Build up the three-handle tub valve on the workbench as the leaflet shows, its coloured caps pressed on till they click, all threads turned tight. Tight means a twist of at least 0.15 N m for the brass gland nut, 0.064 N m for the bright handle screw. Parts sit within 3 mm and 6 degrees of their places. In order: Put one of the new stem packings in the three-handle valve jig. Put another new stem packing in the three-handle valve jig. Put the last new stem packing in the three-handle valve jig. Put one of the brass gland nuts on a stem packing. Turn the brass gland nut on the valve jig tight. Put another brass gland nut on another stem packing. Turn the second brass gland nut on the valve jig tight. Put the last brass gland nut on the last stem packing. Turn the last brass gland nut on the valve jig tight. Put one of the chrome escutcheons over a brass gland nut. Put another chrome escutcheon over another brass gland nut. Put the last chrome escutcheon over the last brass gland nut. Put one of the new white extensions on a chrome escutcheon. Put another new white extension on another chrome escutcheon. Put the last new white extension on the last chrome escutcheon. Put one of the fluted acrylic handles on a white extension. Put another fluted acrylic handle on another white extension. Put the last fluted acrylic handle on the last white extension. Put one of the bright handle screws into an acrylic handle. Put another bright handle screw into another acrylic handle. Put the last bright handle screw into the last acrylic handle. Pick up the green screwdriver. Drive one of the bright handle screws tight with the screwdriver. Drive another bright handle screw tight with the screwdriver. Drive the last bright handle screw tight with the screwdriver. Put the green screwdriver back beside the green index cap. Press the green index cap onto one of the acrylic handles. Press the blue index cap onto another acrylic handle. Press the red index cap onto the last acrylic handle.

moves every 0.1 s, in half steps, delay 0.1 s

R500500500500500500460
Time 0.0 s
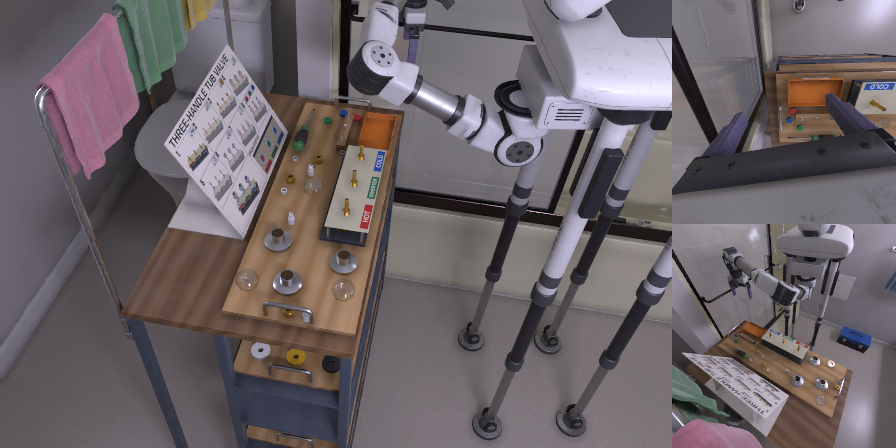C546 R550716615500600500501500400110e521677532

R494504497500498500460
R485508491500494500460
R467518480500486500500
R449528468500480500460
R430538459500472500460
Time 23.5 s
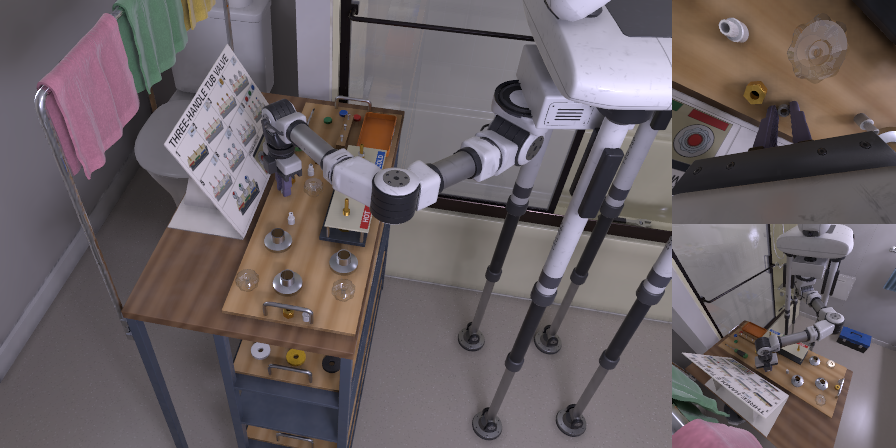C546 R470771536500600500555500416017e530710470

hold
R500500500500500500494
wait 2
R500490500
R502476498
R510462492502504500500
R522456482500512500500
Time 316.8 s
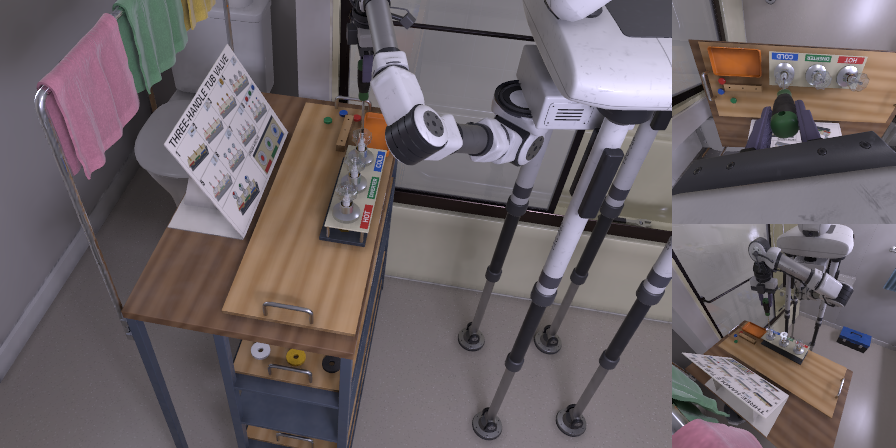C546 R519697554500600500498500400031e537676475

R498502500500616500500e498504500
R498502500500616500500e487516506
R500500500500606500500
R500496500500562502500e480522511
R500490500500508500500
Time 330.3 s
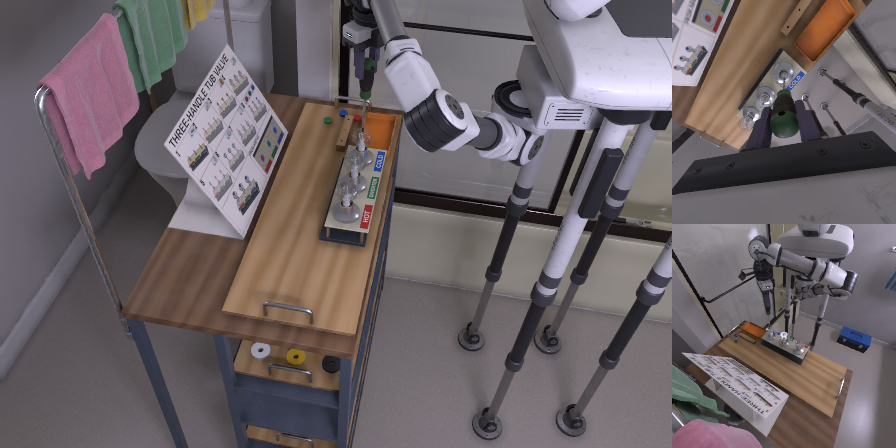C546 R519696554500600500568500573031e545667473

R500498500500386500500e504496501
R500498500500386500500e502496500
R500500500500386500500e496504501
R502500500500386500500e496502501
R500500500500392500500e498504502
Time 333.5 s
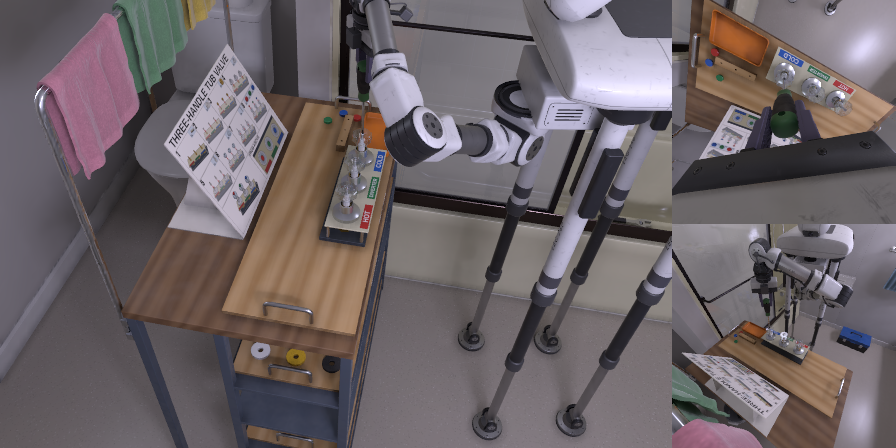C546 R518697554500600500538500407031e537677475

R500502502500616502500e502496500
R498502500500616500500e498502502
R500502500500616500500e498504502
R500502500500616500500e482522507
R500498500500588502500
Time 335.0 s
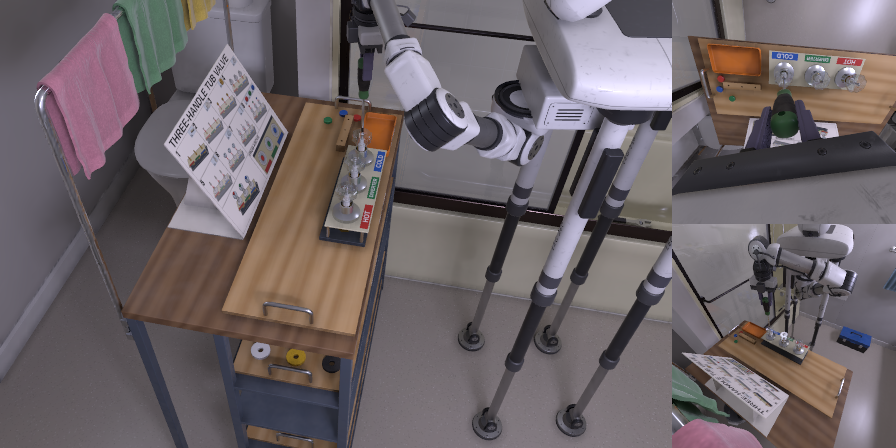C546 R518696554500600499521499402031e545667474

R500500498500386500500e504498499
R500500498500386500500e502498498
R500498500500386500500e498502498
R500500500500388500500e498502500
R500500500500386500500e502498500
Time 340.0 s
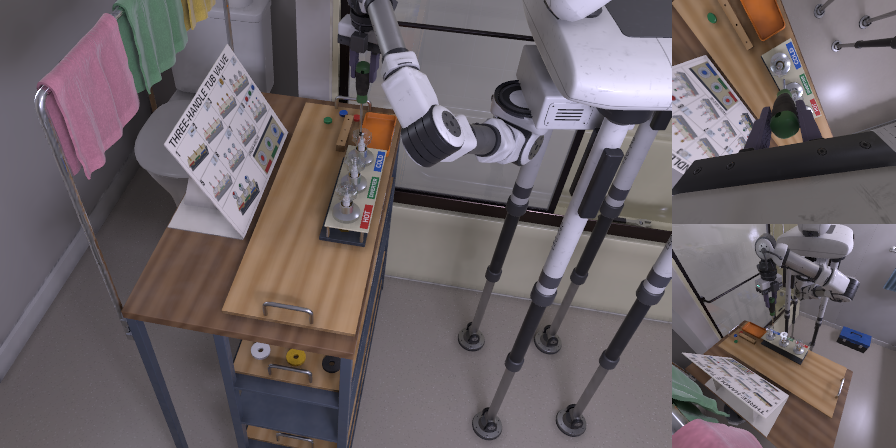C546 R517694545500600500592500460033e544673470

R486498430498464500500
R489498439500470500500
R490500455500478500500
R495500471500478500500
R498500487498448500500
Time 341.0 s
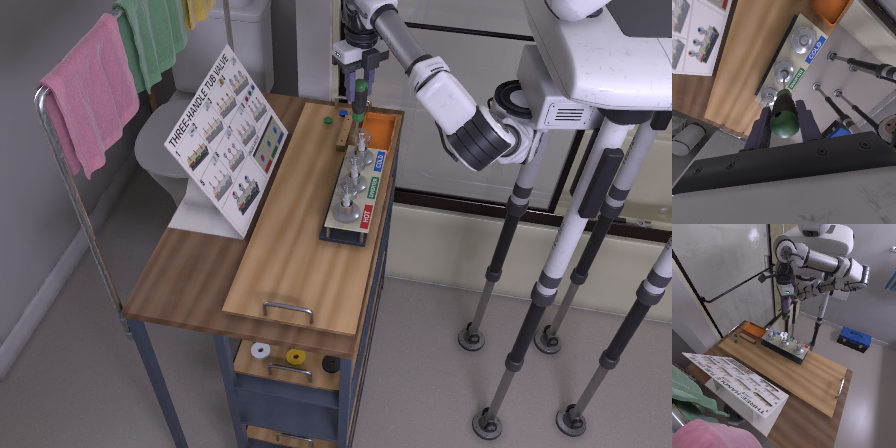C546 R513693529500600499578501563033e562666460

R500498500500382500500e502498500
R500500500500382500500e500500500
R500500500500382500500e498502500
R500500502500382500500e498500500
R500498500500382500500e498502500
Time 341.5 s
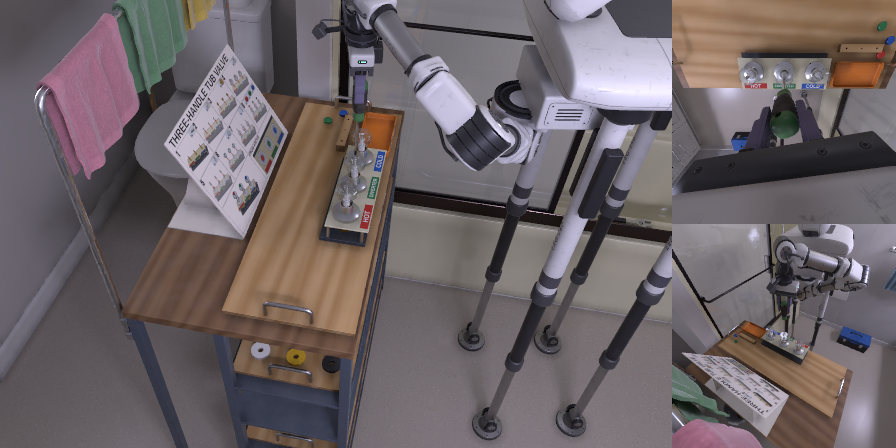C546 R513693529500600499486501599033e562666460

R500500500500382500500e502498500
R500500500500382500500e502500500
R500500500500390500500e500500500
R500498500500428500500
R500498500500470500500
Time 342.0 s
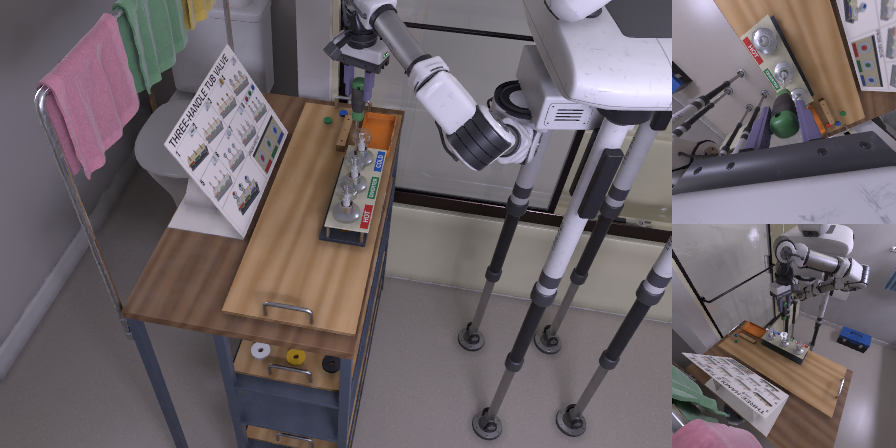C546 R513693529500600500410500543033e562666460

hold
R500500500
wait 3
R500508502500502500500
R500514502e493512495
R500518502500502500500
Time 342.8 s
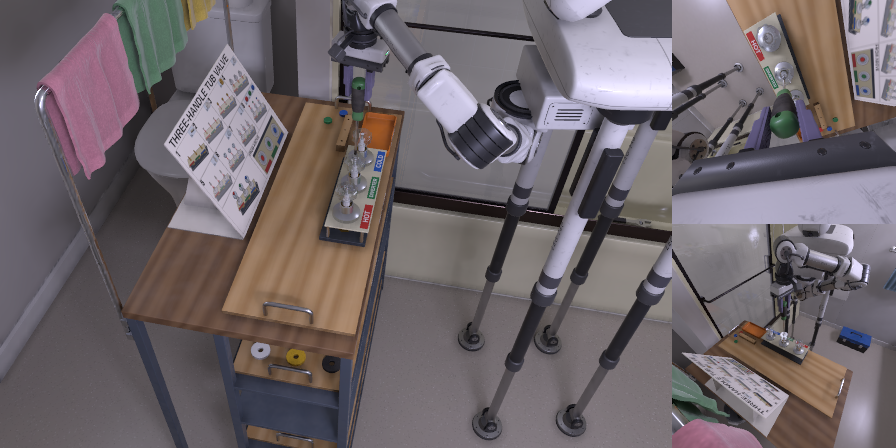C546 R513694529500600500408500538033e563666460

R500514500500508500500
R500508500500544500500
R500504500500584500500
R500504500500608500500
R500504498500612500500e470538497
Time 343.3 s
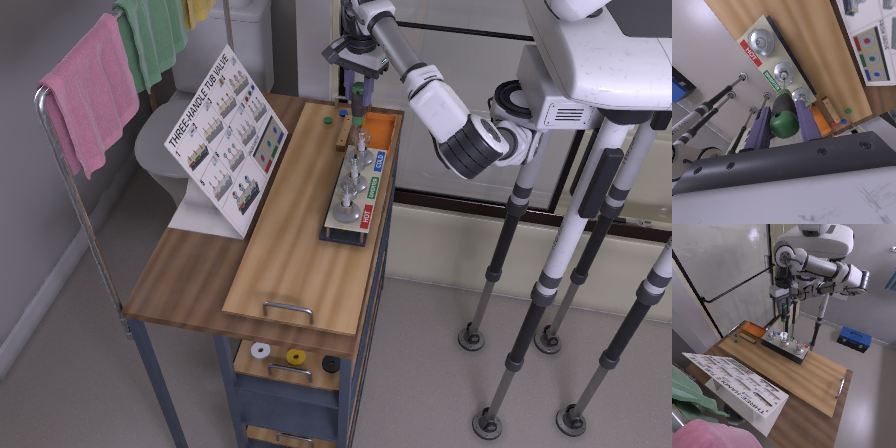C546 R513696529500600499423500563033e558672459

R500504498502612500500e492514497
R500504498500612500500e502502498
R500504500500614500500e498504500
R498504500500614500500e496506501
R498504500500612500500e500500500
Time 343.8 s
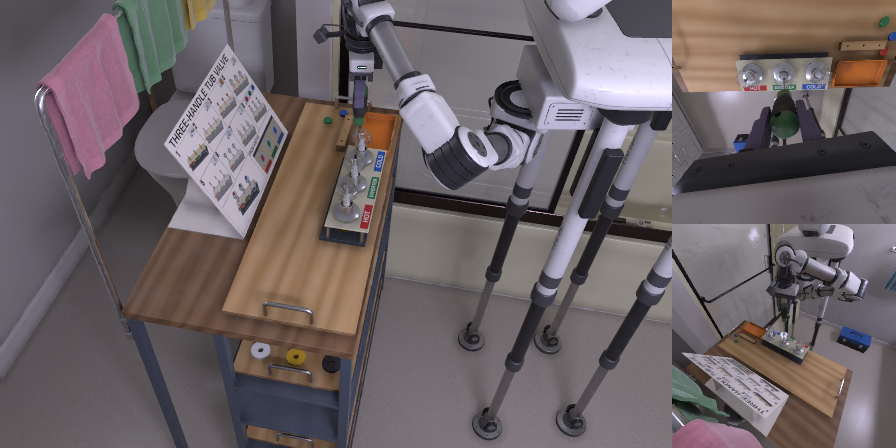C546 R514696529499600500510500600033e554676458

R500504498500612500500e506494499
R500504500500614500500e506492499
R500504500498614500500e500500500
R498504500498612500500e496504501
R498504498500612500500e500502500
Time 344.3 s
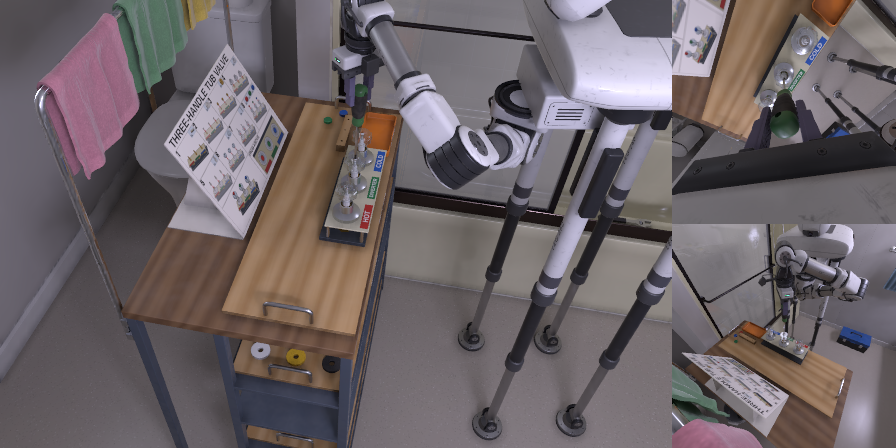C546 R514696529500600500588500547033e554676458

R498504498500612500500e502500498
R498504498500614500500e498502500
R498504500498614500500e496504501
R498504500498612500500e500500500
R498504500500612502500e508492499
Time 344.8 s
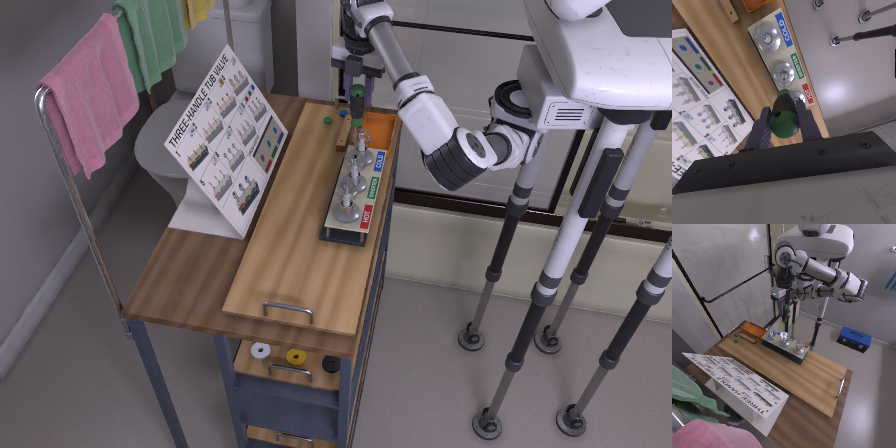C546 R513696529500600500588500452033e554677458

R498504500500612502500e509492498
R498504500500614502500e500500500
R498504500500614500500e496506499
R498504500500612500500e500502500
R500504500500612502500e494508501
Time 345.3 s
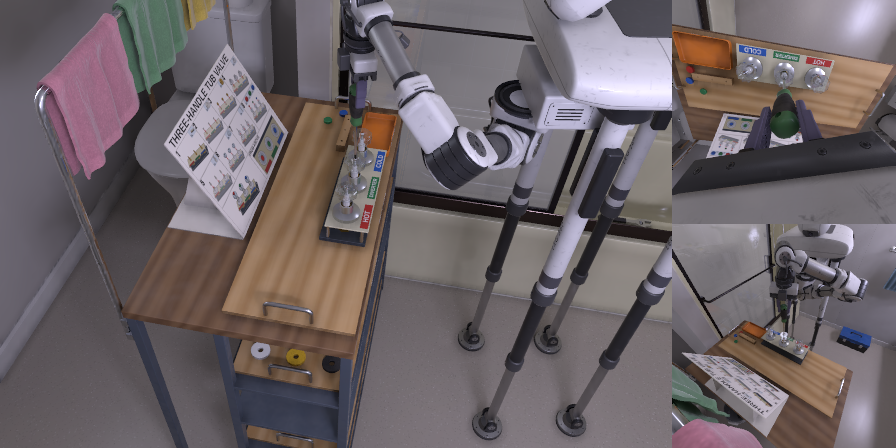C546 R513697529500600500509500400033e554677459

R500504500500612502500e490512500
R498504500500606500500e479524502
R498504500500570500500
hold
hold
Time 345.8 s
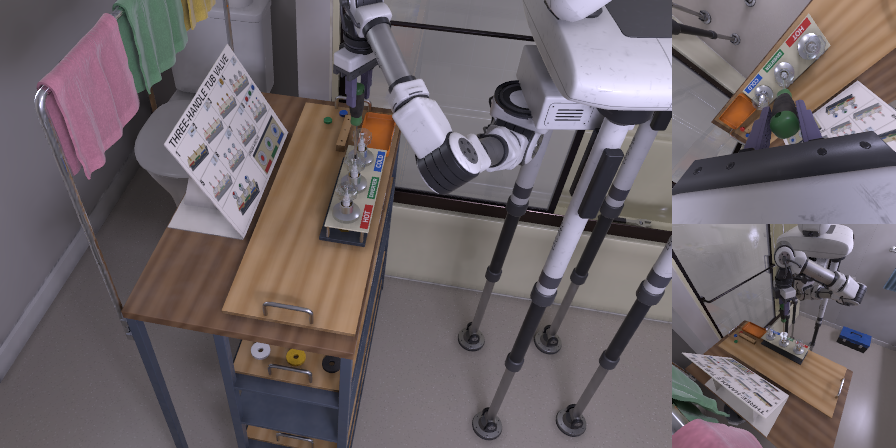C546 R513697529500600500429500429033e551680459

hold
R498496500500492500500
R498490500500478500500
R500488500500444502500
R502494500500410502500e545446498
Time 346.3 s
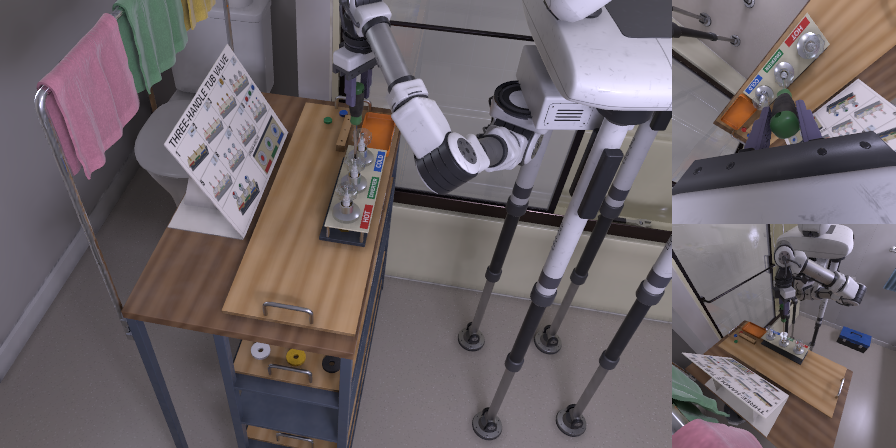C546 R513696529500600500432500427033e551679459

R502498500500390500500
R500498500500386500500
R500498500500386500500e528470503
R500500498500386500500e510492502
R500500500502388500500e498504498
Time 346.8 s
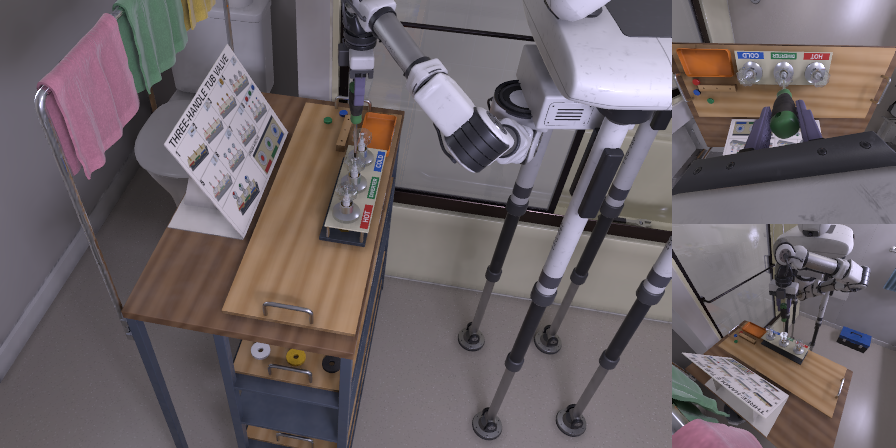C546 R513695529500600499515499401033e562667460

R500500500500388500500e500500500
R500498500500386500500e496504499
R500500500500386500500e500500500
R500500500500386500500e504496499
R502500500500386500500e504496501
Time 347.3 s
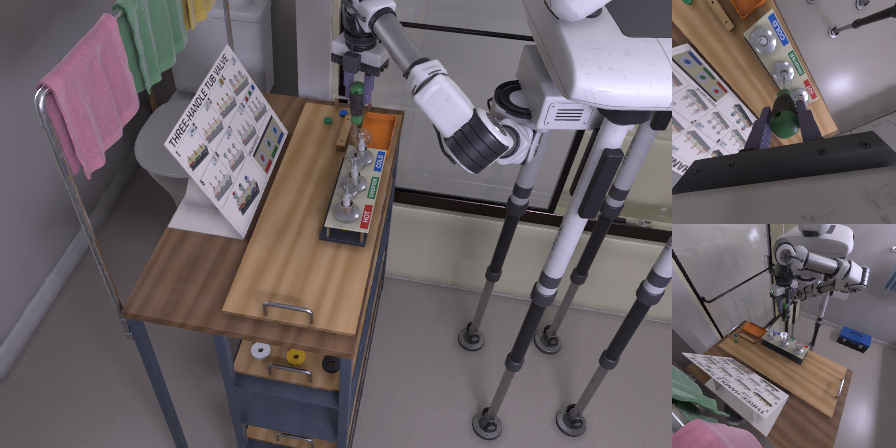C546 R513695529500600499591500458033e561667460

R502500500500386500500e498504500
R500500500500386500500e498504500
R500500500500386500500e504496501
R500498500500386502500e502498500
R500498500500386502500e500500500
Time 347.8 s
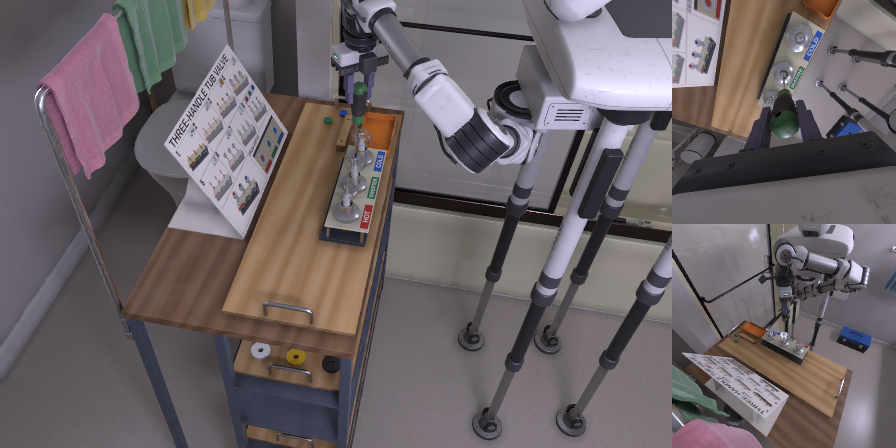C546 R513695529500600500585500553033e562667460

R500500500500386500500e498502500
R500500500500386500500e500498500
R500500502500386500500e496502499
R500500502500386500500e500498500
R500500500500386500500e498502500
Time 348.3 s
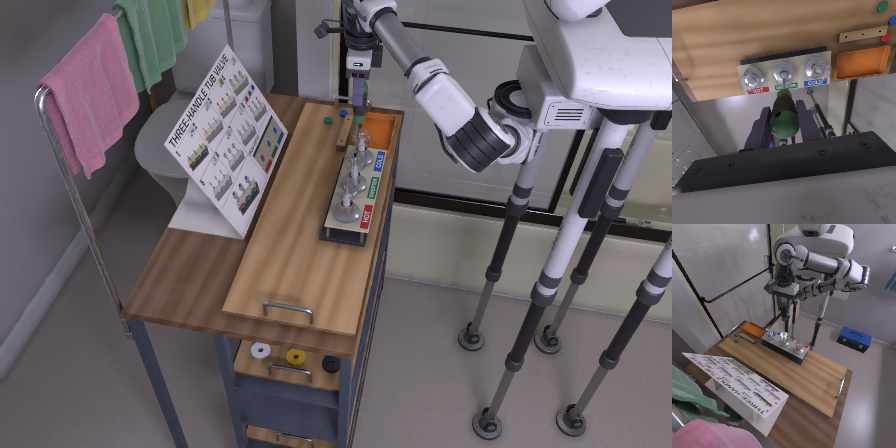C546 R513695529500600499501501600033e562667459

R500498500500386500500e500500500
R500500500500394500500e496506499
R500506500500430500500e494510497
R500512500500478500500
R500510500500540500500
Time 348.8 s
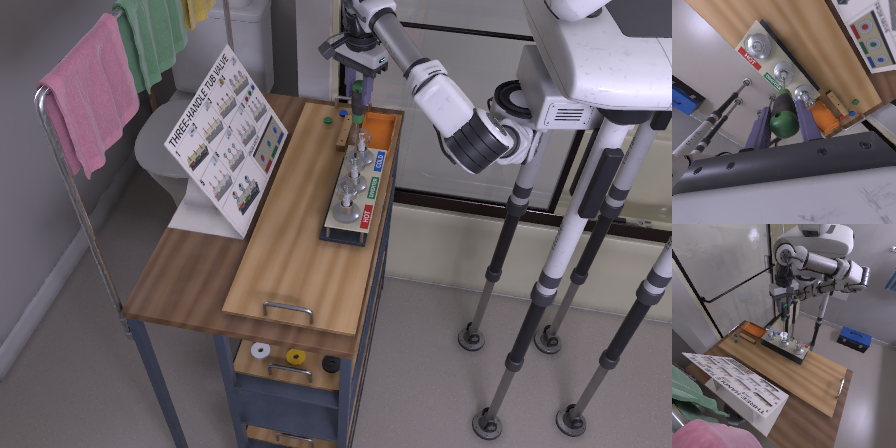C546 R513696529500600500424500564033e561668459

R500504500500586500500e470536495
R500502500500610500500
R500502498500614500500e474532497
R500502498500616500500e488516498
R500502498500616500500e504498499
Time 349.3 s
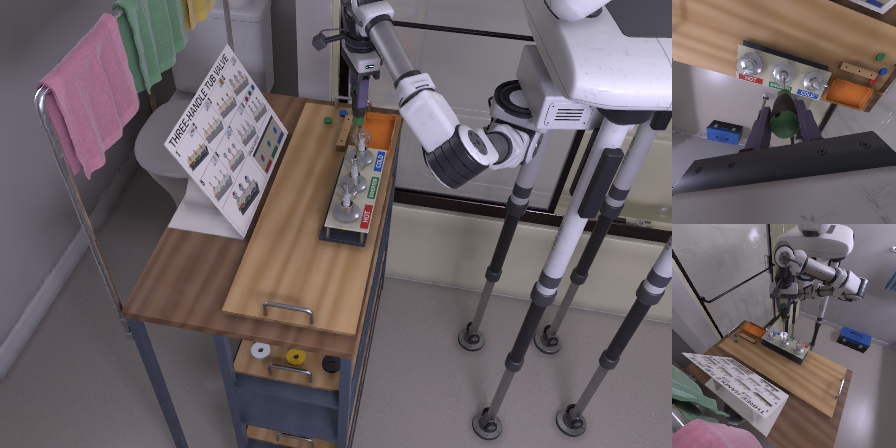C546 R514697529500600499480501598033e554676459

R500502500500616500500e502500500
R498502500498616500500e498502502
R498502500498616500500e498502500
R498502498500616500500e500500500
R500502498500614500500e506494499
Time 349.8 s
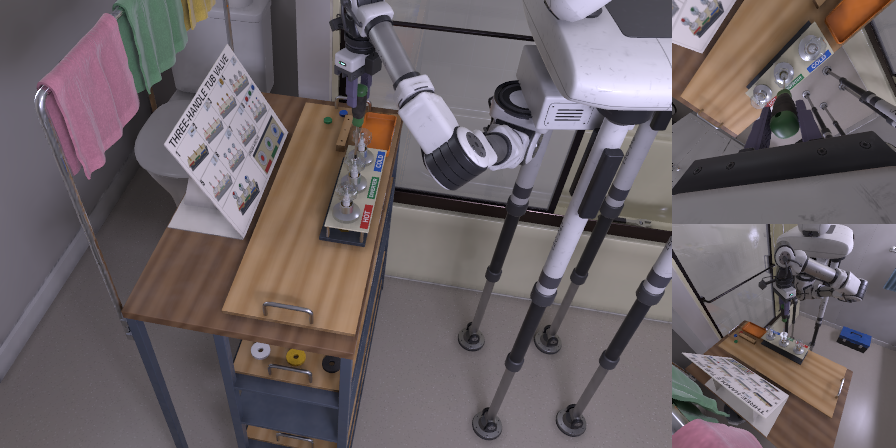C546 R513697529500600500573500569033e554677459

R498502500500614500500e502498500
R498502500498616500500e496502501
R498502500498616500500e496502501
R500502500500616500500e500500500
R500502500500616502500e506494499
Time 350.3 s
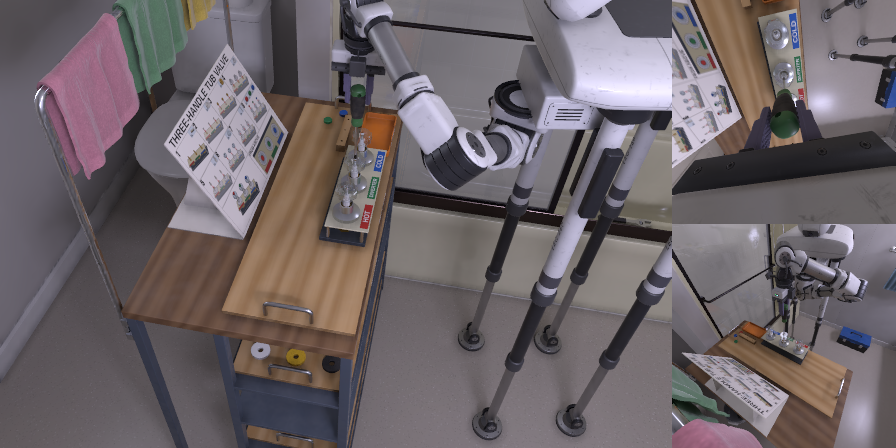C546 R513697529500600500597500476033e554677458

R500502500500616500500e502498500
R498502500500616500500e498502500
R498502500500616500500e498502500
R498502500500616500500e498500502
R500502500500616502500e496504501
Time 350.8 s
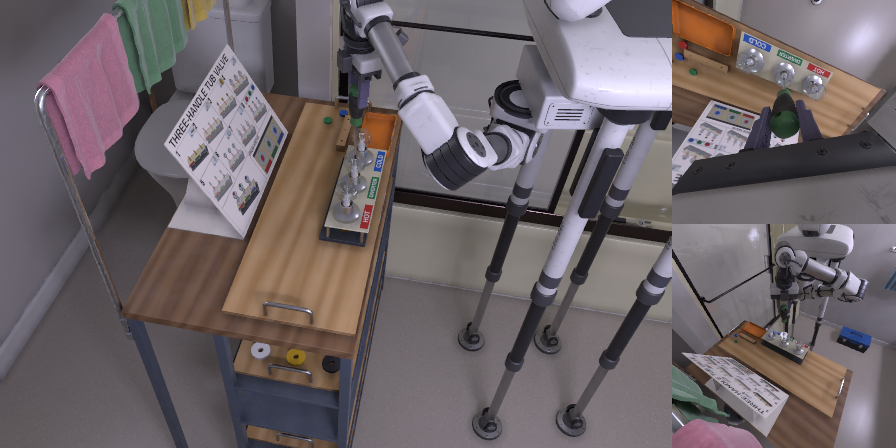C546 R513697529500600500531500405033e554676458

R500502500500616502500e494508501
R500502500500616500500e484518501
R498502500500606500500e487514502
R498496500500562500500
R500490500500508502500
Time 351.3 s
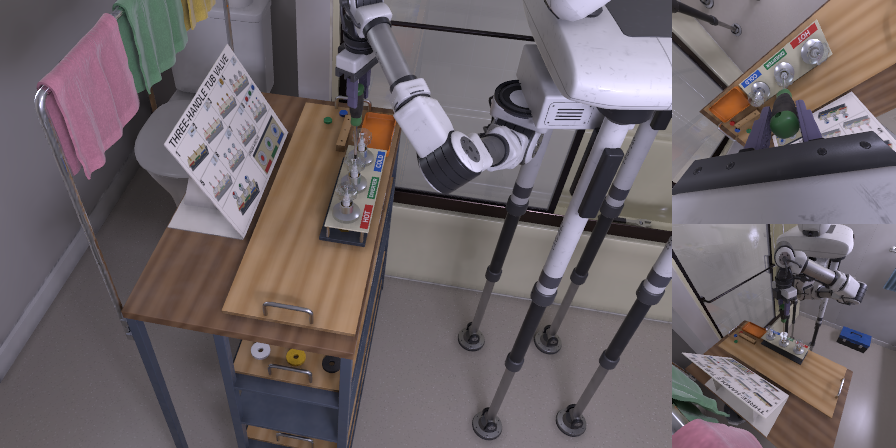C546 R513697529500600500437500422033e552679459

R500488500498450502500e528462501
R502492500500410502500e540450501
R502498500500390500500e542452502
R500500500500388500500
R498500500500388500500e526470505
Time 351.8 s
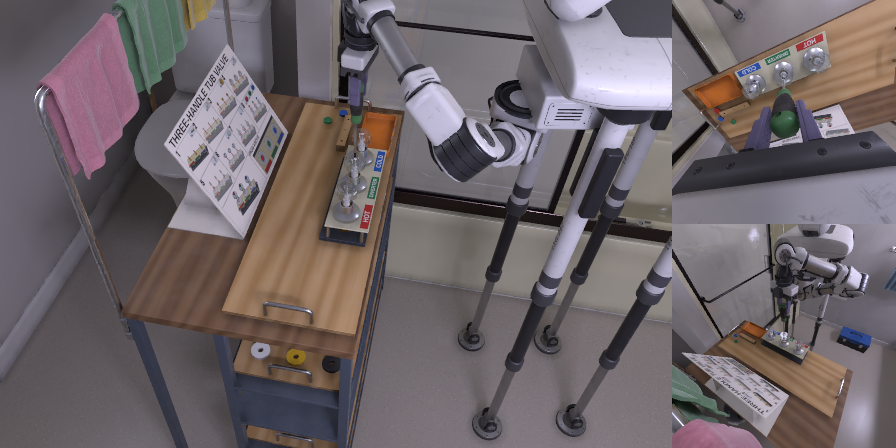C546 R513695529500600499475499403033e558671459

R500498500502386500500e510492500
R500500500502386500500e500502498
R500500500500386500500e506494501
R502500500500386500500e502498500
R502498500500386500500e500500500
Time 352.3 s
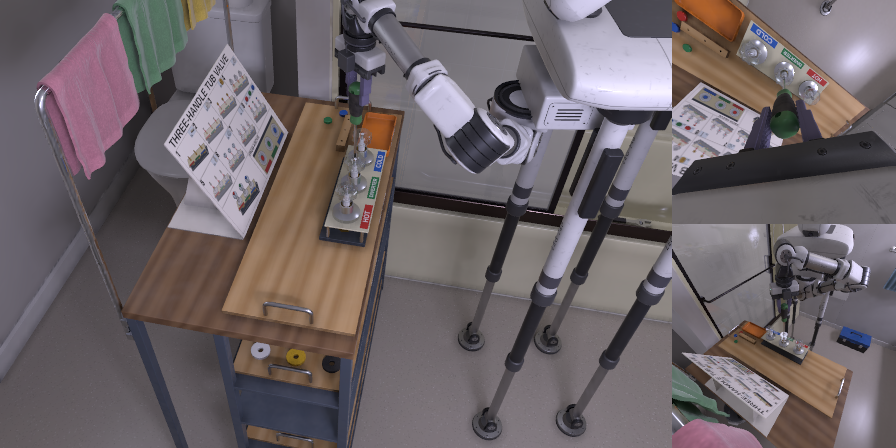C546 R513695529500600500567500426033e562667460

R500498500500386500500e496504499
R500500500500386500500e494506499
R502500500500386500500e496504499
R500500500500386500500e504496501
R500500500500386500500e502498500
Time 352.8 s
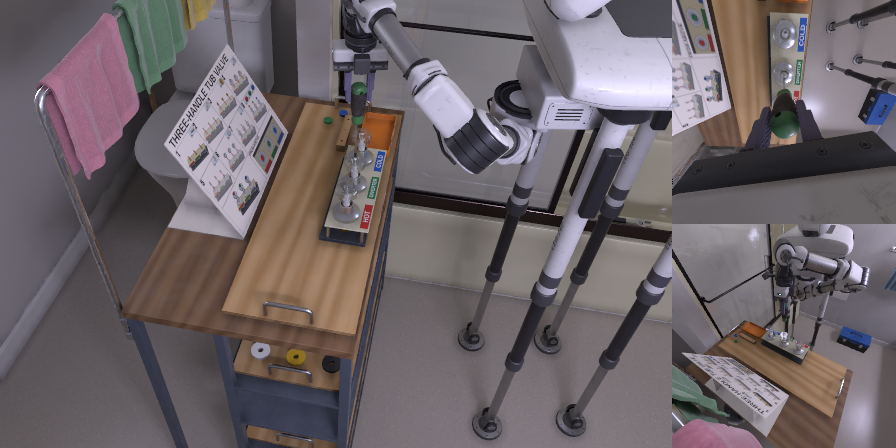C546 R513695529500600500599500516033e561668459

R500500500500386500500e502500500
R500498500500386500500e500500500
R500498500500386500500e502498500
R502500500500386500500e496502499
R502500500500386500500e500500500
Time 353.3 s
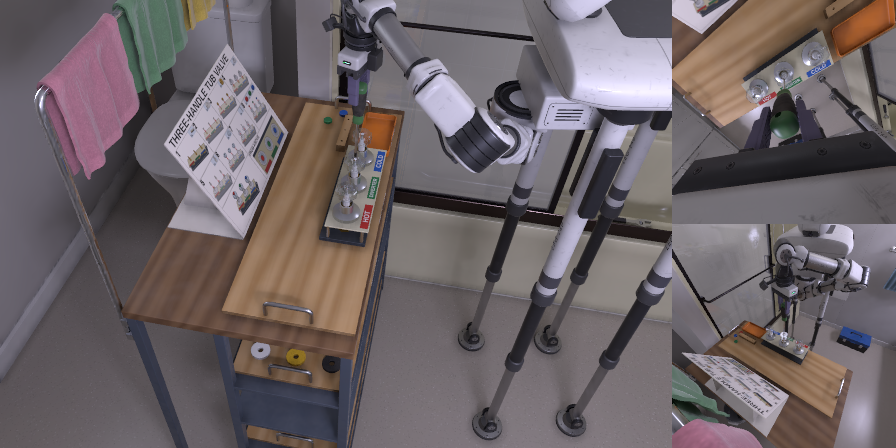C546 R513695529500600500540500592033e562667460

R500500502500386500500e504494503
R500500502500386500500e502496502
R500500500500386500500e496504499
R500500500500394500500e498502500
R500500500498430500500e500498502
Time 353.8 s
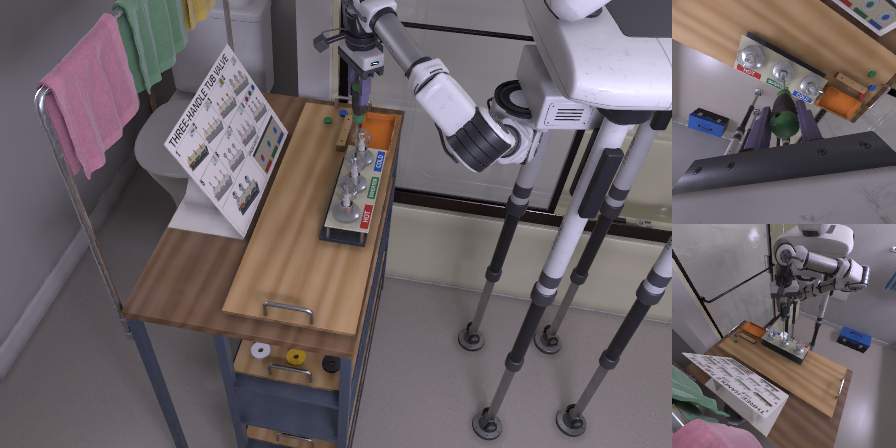C546 R514695529500600500445500583033e562667459

R500498500
hold
hold
hold
R500506500
R500512500502506500500
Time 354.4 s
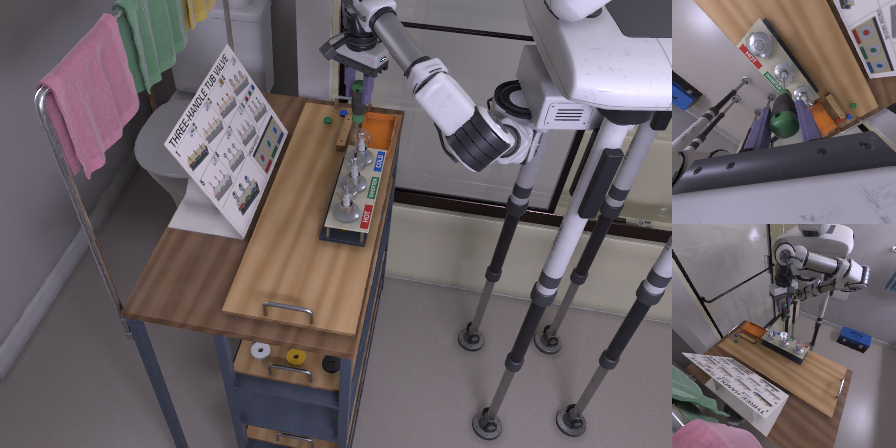C546 R513695529500600499422501563033e562667460

R500512500500544500500
R500504498500586500500
R500502500500610500500
R498502498500614500500e468540498
R500502500500616500500e490514498
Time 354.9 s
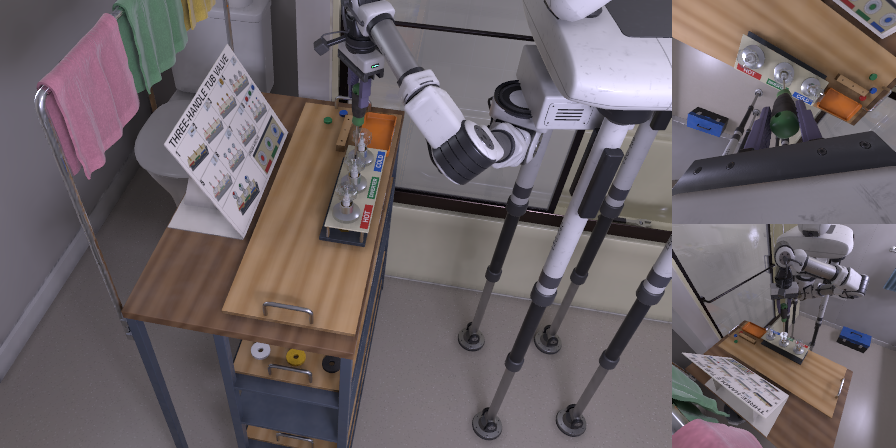C546 R514697529500600499461501592033e555675458

R500502498500616500500e500502498
R500502500500616500500e506494499
R498502498500616498500e502500498
R500502500500616500500e498502500
R500502500500616500500e498502500
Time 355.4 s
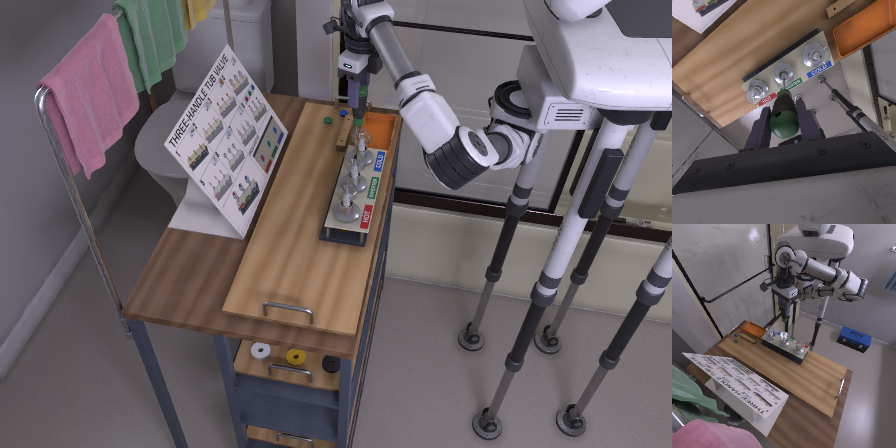C546 R513697529500600500557500582033e554676458

R500502500498614500500e498500502
R498502500498614500500e504496501
R498502498500616500500e502498500
R498502498500616500500e500500500
R498502500500616500500e498502500
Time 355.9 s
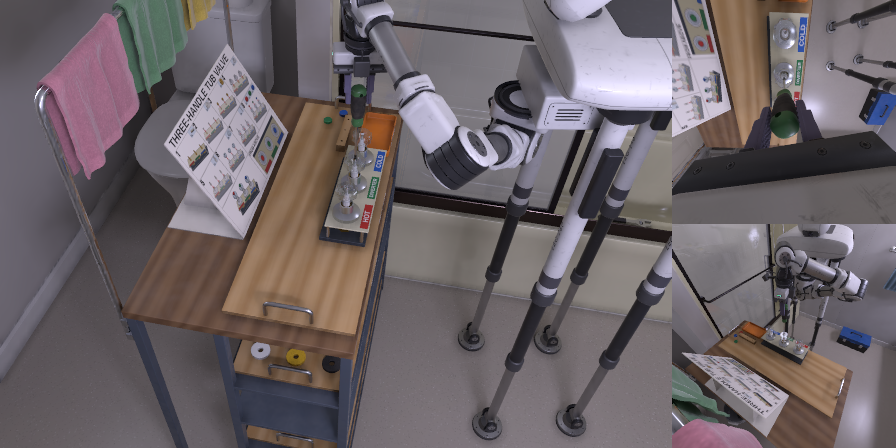C546 R513697529500600500600500496033e554676458

R498502500498616500500e498500502
R500502500498616502500e504494501
R500502500500616502500e502498500
R498502500500616500500e500500500
R498502500500616500500e498500502
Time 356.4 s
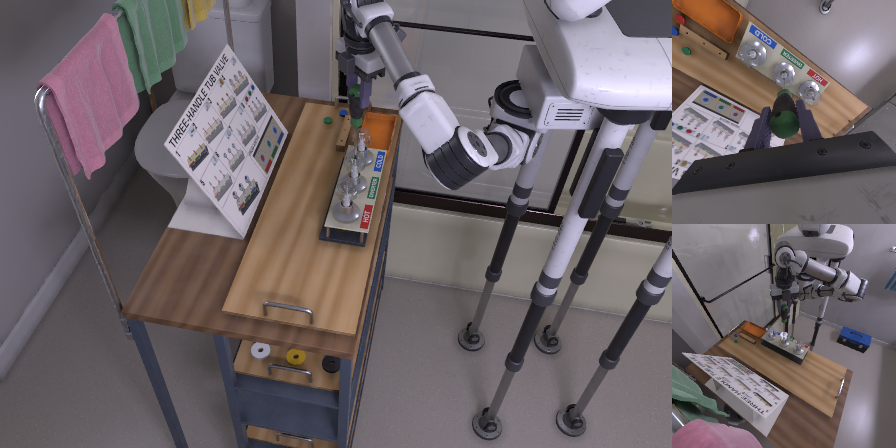C546 R514697529500600500549500413033e554676458

R498502500500614500500e500500500
R500502500500614502500e490512500
R500502500500616502500e490512500
R500502500500608502500e483518503
R500496500500564500500
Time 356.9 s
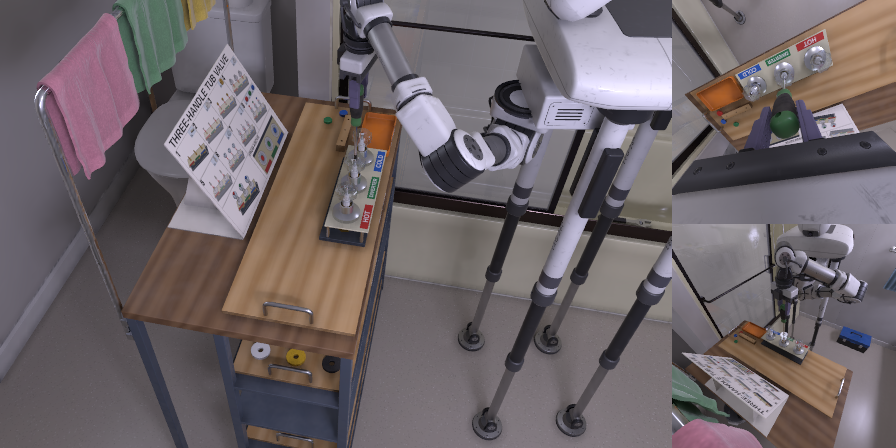C546 R513697529500600500453500412033e553678458

R498490500500508500500
R498488500500450500500
R502494500500410502500e545446500
R502498500500390502500e547448500
R500498500500386500500
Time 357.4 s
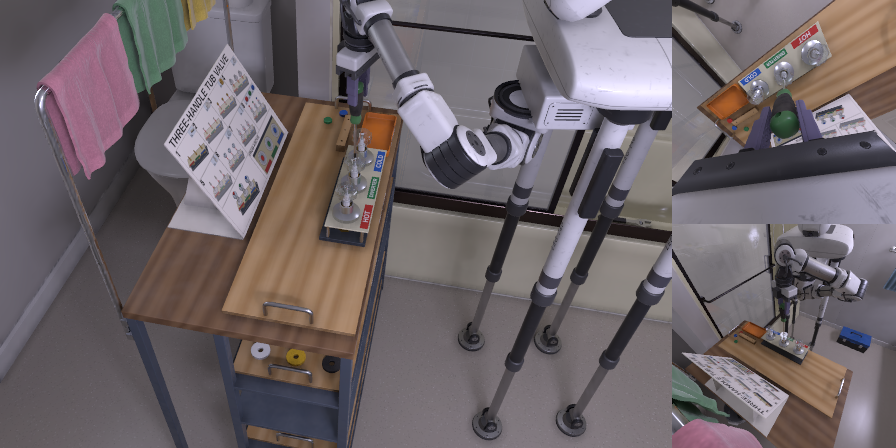C546 R513695529500600500456500410033e555674459

R500498500500386500500e526470505
R500500500500386500500e514484503
R500500500502388500500e508492499
R500500500502388500500e502500498
R500498500500386500500e500500500
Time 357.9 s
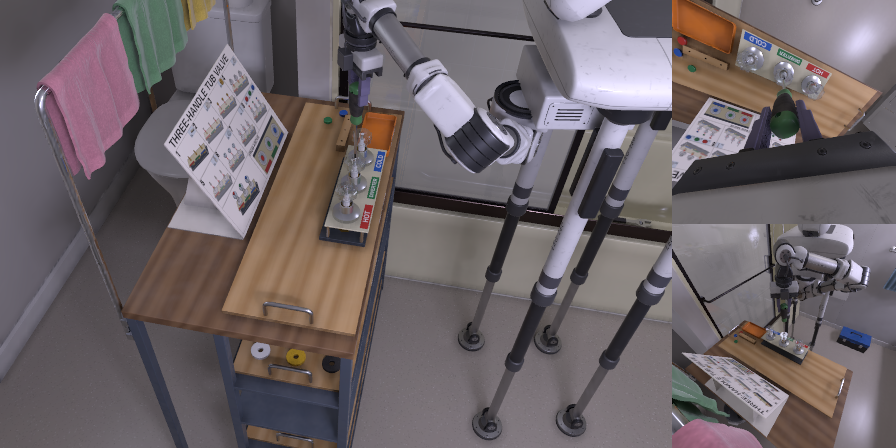C546 R513696529500600499552500414033e562667459

R500500500500386500500e498502500
R500500500500386500500e502498500
R502500500500386500500e498504500
R502500500500386500500e500500500
R500498500500386500500e498502500
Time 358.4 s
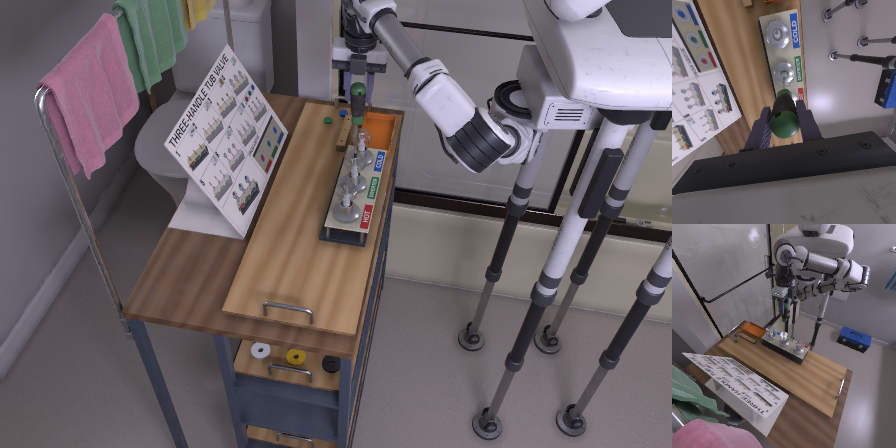C546 R513696529500600499600500496033e562667459

R500498500500386500500e500500500
R500500500500386500500e498502500
R500500500500386500500e500498500
R500500500500386500500e496504499
R500500500500386500500e502500500
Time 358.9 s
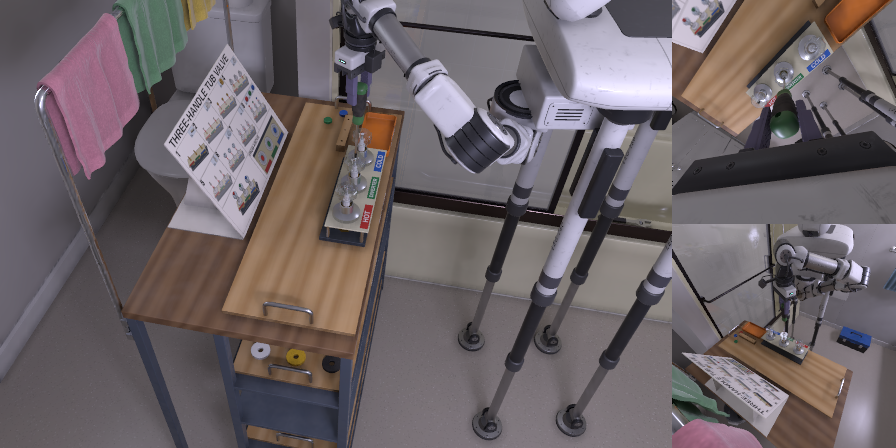C546 R513695529500600500557500582033e562667459

R500500502500386502500e504496501
R500498502500386502500e504496501
R502498500500386500500e496502499
R500500500500386500500e502498500
R500502500500394500500e498502500
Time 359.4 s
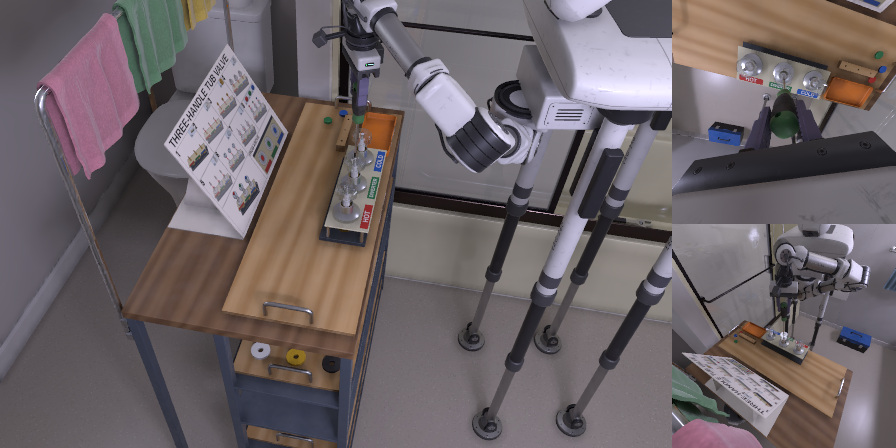C546 R514695529500600500463500593033e562667459

R500506500500430500500e494508499
R500510500500478500500
R500510500500538500500
R500506500500586500500e469538494
R500502500500610500500
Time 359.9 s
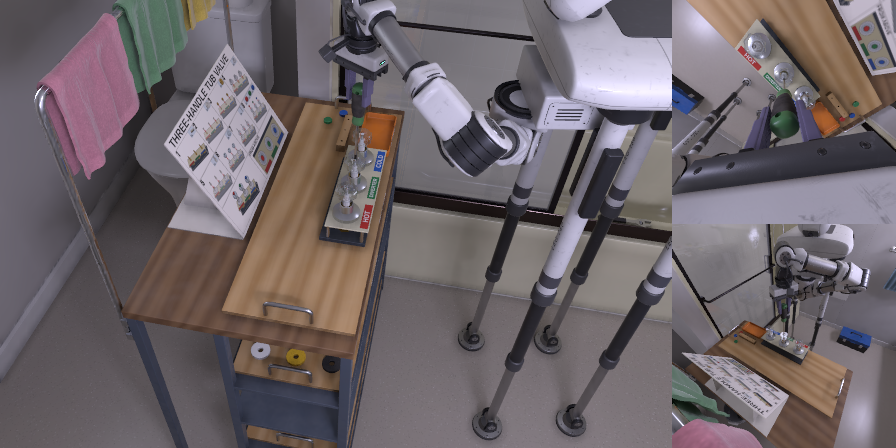C546 R514697529500600499429500571033e560670459

R498502498500616498500e470536499
R500502498500616498500e484520499
R500502498500616500500e498506498
R500502500500616500500e500500500
R500502500500616500500e506494499
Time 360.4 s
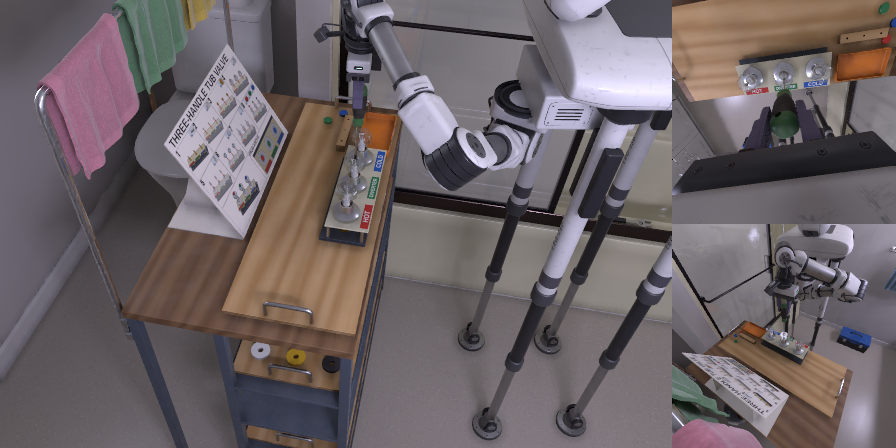C546 R514697529500600500520500598033e554677458

R500502500498616500500e502498500
R500502498500616500500e498504500
R498502498500616500500e498502500
R498502498498614500500e500498500
R500502500498614500500e504494501
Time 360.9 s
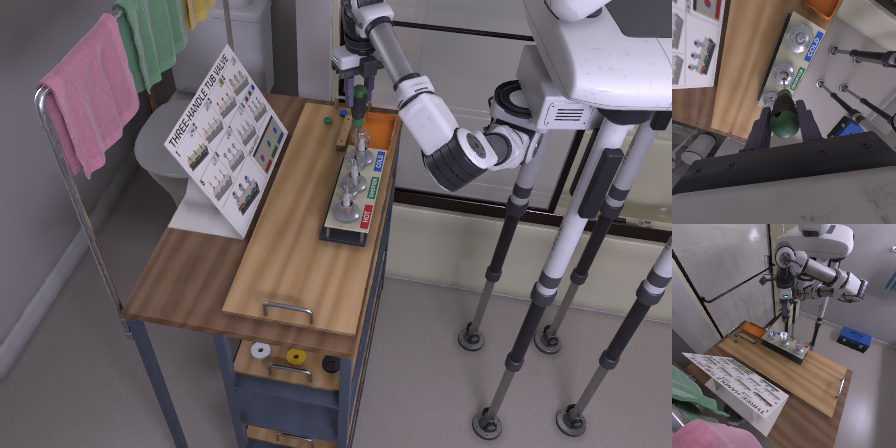C546 R513697529500600500594500535033e554677458

R498502500498616500500e502498500
R498502500500616500500e498502500
R498502500500616500500e498502500
R500502500500616500500e500500500
R500502500500616502500e498504502
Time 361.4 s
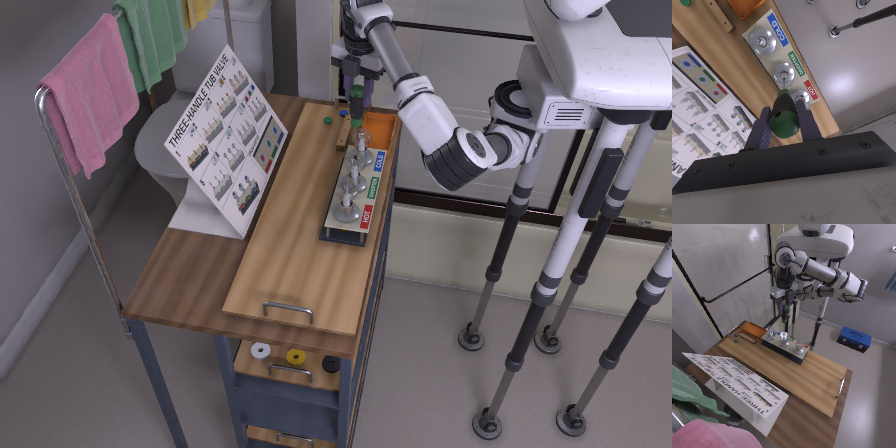C546 R513697529500600500580500440033e554677458

R500502500500616502500e500500500
R498502500500616500500e502498500
R498502500500616500500e504494501
R500502500500616500500e500498502
R500502500500616502500e490512500
